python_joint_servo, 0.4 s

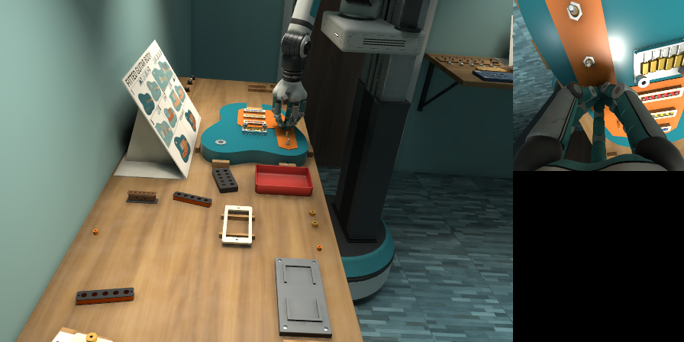R joints -52 45 112 -1 23 124, 352 371 61, 0 0 -100, 31 -95 0, 3, tips 0 -9 145, 9 -5 145, 7 6 145, -5 8 145, -9 -2 144. Torso joints 830. Base. Camera 600 1634 600, -11 -87 -49, -99 9 7
arm.servo_j([-0.905, 0.782, 1.959, -0.010, 0.397, 2.170])
arm.gripper.move(0.003)
arm.move_thumb(0.000, -0.009, 0.145)
arm.move_index(0.009, -0.005, 0.145)
arm.move_middle(0.007, 0.006, 0.145)
arm.move_ring(-0.005, 0.008, 0.145)
arm.move_little(-0.009, -0.002, 0.144)
torso.move(0.830)
base.move(0.000, 0.000, 0.000)

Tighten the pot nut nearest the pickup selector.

arm.servo_j([-0.902, 0.789, 1.957, 0.006, 0.391, 2.881])
arm.gripper.move(0.000)
arm.move_thumb(0.000, -0.006, 0.142)
arm.move_index(0.000, 0.000, 0.140)
arm.move_middle(0.001, 0.001, 0.140)
arm.move_ring(0.000, 0.000, 0.139)
arm.move_little(-0.002, 0.000, 0.140)
